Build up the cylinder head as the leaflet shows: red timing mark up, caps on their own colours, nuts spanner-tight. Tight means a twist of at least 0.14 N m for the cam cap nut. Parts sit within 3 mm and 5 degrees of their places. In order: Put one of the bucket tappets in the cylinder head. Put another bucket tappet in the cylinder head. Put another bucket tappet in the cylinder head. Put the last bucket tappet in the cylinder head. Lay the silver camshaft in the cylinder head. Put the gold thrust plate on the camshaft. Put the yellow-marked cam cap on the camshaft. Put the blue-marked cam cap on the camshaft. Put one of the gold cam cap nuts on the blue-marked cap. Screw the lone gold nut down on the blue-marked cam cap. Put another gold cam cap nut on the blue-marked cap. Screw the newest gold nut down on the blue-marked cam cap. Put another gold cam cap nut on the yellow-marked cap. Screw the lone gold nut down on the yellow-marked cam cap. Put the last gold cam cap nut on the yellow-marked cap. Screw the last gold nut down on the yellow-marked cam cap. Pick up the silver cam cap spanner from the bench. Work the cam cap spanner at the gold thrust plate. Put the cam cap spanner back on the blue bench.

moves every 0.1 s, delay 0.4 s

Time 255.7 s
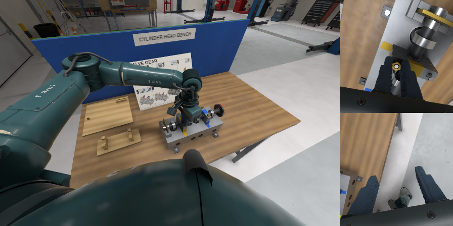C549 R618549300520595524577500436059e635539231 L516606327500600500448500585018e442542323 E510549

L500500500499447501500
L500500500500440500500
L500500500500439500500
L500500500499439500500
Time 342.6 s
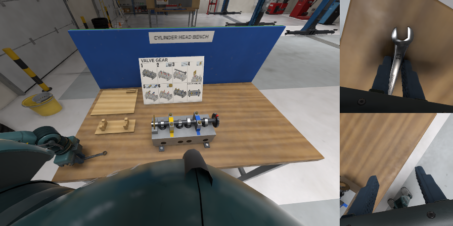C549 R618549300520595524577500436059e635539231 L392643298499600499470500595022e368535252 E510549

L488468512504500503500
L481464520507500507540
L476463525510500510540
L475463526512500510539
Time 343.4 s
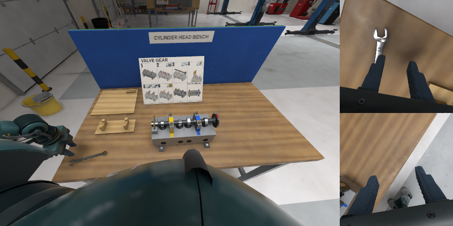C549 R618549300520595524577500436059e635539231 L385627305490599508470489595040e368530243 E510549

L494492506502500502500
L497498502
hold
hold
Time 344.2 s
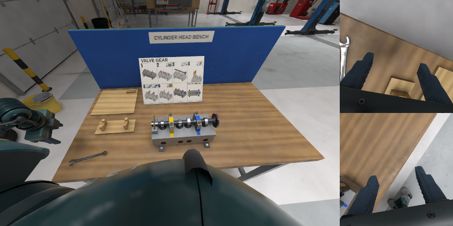C549 R618549300520595524577500436059e635539231 L375613315478595523473472592070e368528238 E510549

hold
hold
hold
hold
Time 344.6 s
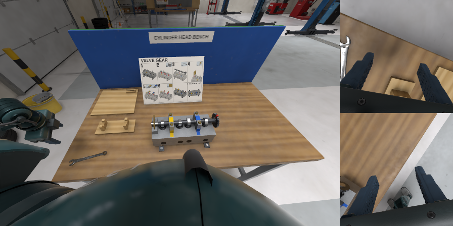C549 R618549300520595524577500436059e635539231 L375613315478595523473472592070e368528238 E510549

hold
hold
hold
hold
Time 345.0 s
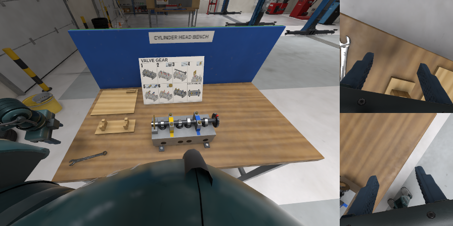C549 R618549300520595524577500436059e635539231 L375613315478595523473472592070e368528238 E510549

done
